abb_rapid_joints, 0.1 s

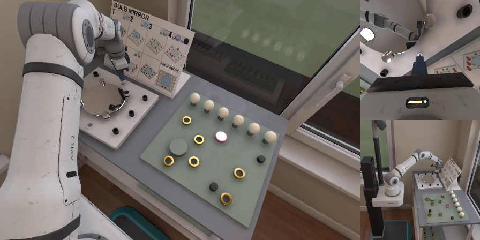R joints -38 60 65 0 55 64, 604 427 67, 1 0 -100, 44 90 1, 0. Torso joints 480. Base. Camera 205 -106 671, 50 26 -82, 56 -82 8
MoveAbsJ [-38.2,59.6,65.1,-0.1,54.9,64.3], vmax, fine, tool0;
g_MoveTo 0.0;
Set_torso [480.0];
Set_base [0.0,0.0,0.0];

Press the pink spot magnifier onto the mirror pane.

MoveAbsJ [-38.1,59.5,65.2,0.0,54.9,64.3], vmax, fine, tool0;
g_MoveTo 0.1;
